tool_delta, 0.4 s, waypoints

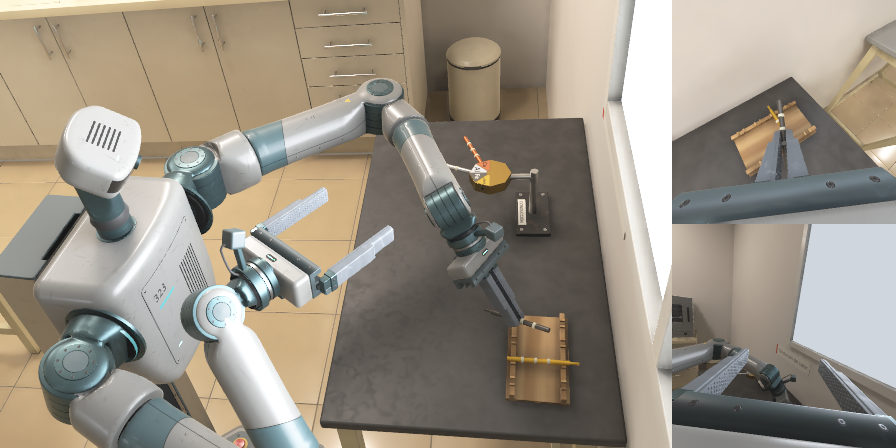R -88 727 789, 72 7 69, 69 1 -72, 128. L 174 1129 888, 41 82 -41, -61 -9 -79, 9. Camera 1257, -10 68 73, 99 15 0

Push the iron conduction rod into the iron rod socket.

R500500501500500500500 L422427436486500580491
